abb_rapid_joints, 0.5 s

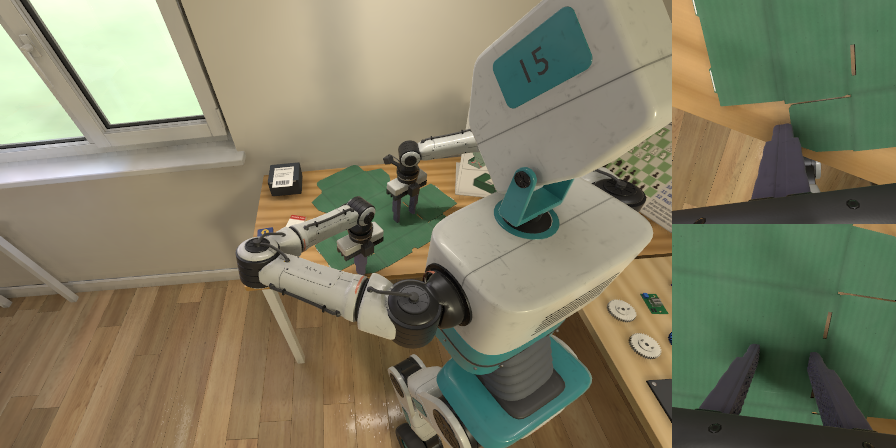R joints 85 20 -97 81 86 -80 57, 503 -79 775, 0 0 -100, 9 -100 0, 58. L joints 90 42 -107 118 82 -77 82, 376 169 772, 0 4 -100, 9 -100 -4, 0. Torso joints 290. Base. Camera -159 433 1648, 63 -24 -74, -45 -89 -9
T_ROB_R: MoveAbsJ [84.6,20.2,-97.3,81.1,86.4,-80.3,56.5], vmax, fine, tool0;
T_ROB_R: g_MoveTo 58.0;
T_ROB_L: MoveAbsJ [90.1,42.3,-106.8,118.0,81.7,-77.4,82.0], vmax, fine, tool0;
T_ROB_L: g_MoveTo 0.0;
Set_torso [290.1];
Set_base [0.0,0.0,0.0];

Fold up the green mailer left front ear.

T_ROB_R: MoveAbsJ [83.7,19.8,-97.8,80.4,85.8,-79.3,56.3], vmax, fine, tool0;
T_ROB_R: g_MoveTo 58.4;
T_ROB_L: MoveAbsJ [93.0,41.4,-104.4,118.4,85.9,-79.3,82.3], vmax, fine, tool0;
Set_torso [288.9];
Set_base [0.0,-0.2,0.0];
